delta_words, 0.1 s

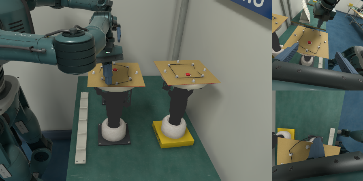R -68 437 742, 13 96 -24, -88 0 -48, 0. L -108 374 998, 13 44 -89, -99 -1 -15, 110. Base. Camera 1505, 4 54 84, 100 -7 0

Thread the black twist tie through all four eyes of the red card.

R away 1 open 1 B500500500
